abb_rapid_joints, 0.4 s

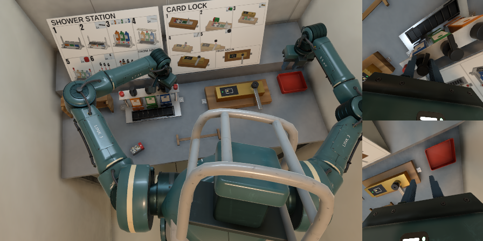R joints 84 44 -83 61 -95 90 17, 581 -357 190, 1 0 -100, 0 -100 0, 34. L joints 96 35 -111 89 -85 73 -163, 506 172 148, 1 0 -100, 58 81 0, 31. Torso joints 444. Base. Camera 8 100 1089, 35 0 -94, 0 -100 0
T_ROB_R: MoveAbsJ [84.2,43.6,-83.0,61.4,-95.3,90.3,17.3], vmax, fine, tool0;
T_ROB_R: g_MoveTo 34.0;
T_ROB_L: MoveAbsJ [96.4,34.6,-110.8,89.2,-84.5,72.6,-162.6], vmax, fine, tool0;
T_ROB_L: g_MoveTo 31.0;
Set_torso [444.0];
Set_base [0.0,0.0,0.0];

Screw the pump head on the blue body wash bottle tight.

T_ROB_L: MoveAbsJ [96.2,34.8,-110.6,89.1,-84.4,72.3,-165.1], vmax, fine, tool0;
T_ROB_L: g_MoveTo 45.8;
Set_base [0.1,0.0,0.0];
